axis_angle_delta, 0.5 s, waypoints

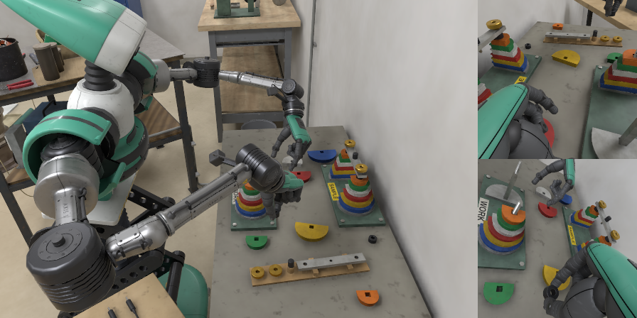R 473 -204 952, 1 -1 -100, 50 87 0, 6, tips 15 31 124, 16 59 126, 7 44 64, -10 41 56, -22 41 51. L 517 91 885, -46 -28 -84, -57 82 4, 44, tips 15 -6 124, 15 -87 126, 7 -43 74, -10 -40 66, -21 -39 60. Base. Camera 423 -851 1531, -3 83 -56, 100 1 -5

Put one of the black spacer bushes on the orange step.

right position: -2.7 8.2 3.4; rotation: 0.78 0.62 0.00 0.7; gripper: 0.0; thumb: 0.2 1.4 -0.4; index: 0.2 -1.3 -0.4; middle: 0.0 0.1 -0.1; ring: 0.0 0.2 -0.1; little: 0.0 0.0 0.0
left position: 5.0 2.6 0.2; rotation: 0.04 -0.04 1.00 46.3; index: 0.0 0.0 0.0; middle: 0.0 0.0 0.0; ring: 0.0 0.0 0.0; little: 0.0 0.0 0.0
base: 0.0 0.0 0.0
